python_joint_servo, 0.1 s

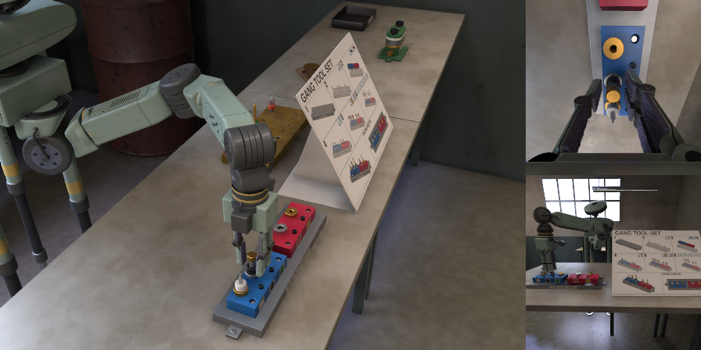R joints -27 113 90 74 68 97 -137, 801 -120 88, 0 0 -100, 100 0 0, 32. Torso joints 570. Base. Camera 1118 -765 767, -34 75 -56, 91 41 -1
arm.servo_j([-0.478, 1.974, 1.566, 1.284, 1.184, 1.684, -2.397])
arm.gripper.move(0.032)
torso.move(0.570)
base.move(0.000, 0.000, 0.000)

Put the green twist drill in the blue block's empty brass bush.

arm.servo_j([-0.467, 1.999, 1.552, 1.246, 1.166, 1.718, -2.381])
